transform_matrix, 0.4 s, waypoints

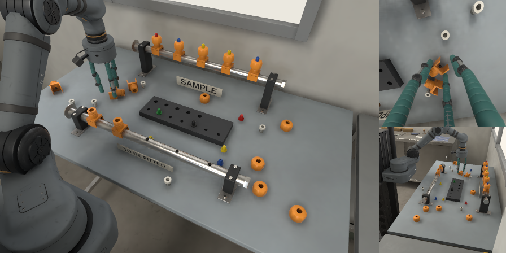R 553 260 38, 0 1 -100, -50 87 1, 54. Base. Camera -3 -333 600, 64 30 -71, 43 -90 1
matrix: -0.868 -0.497 -0.005 0.553 -0.497 0.868 0.008 0.260 0.000 0.010 -1.000 0.038; gripper: 0.054
base: 0.000 0.000 0.000

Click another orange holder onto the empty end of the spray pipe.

matrix: -0.866 -0.499 -0.004 0.552 -0.499 0.866 0.008 0.260 -0.001 0.009 -1.000 0.029; gripper: 0.039
